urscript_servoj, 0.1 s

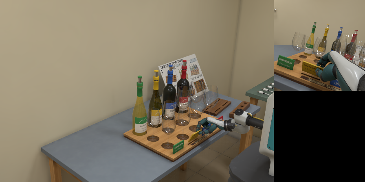R joints 7 33 81 99 -29 -44, 551 -333 78, 52 48 -71, 82 -4 57, 1, tips 16 43 122, 22 60 124, 4 59 123, -10 40 66, -22 39 59. Torso joints 403. Base. Camera -306 1044 989, 64 -66 -39, -72 -70 0
servoj([0.1191, 0.5805, 1.4051, 1.7215, -0.5008, -0.7741])
rq_move(252)
set_thumb([0.016, 0.043, 0.122])
set_index([0.022, 0.060, 0.124])
set_middle([0.004, 0.059, 0.123])
set_ring([-0.010, 0.040, 0.066])
set_little([-0.022, 0.039, 0.059])
set_torso([0.403])
set_base([0.000, 0.000, 0.0000])

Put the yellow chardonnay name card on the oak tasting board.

servoj([0.1224, 0.5782, 1.3934, 1.7315, -0.5061, -0.7905])
rq_move(255)
set_thumb([0.016, 0.049, 0.120])
set_index([0.022, 0.056, 0.123])
set_middle([0.004, 0.057, 0.122])
set_little([-0.022, 0.039, 0.060])
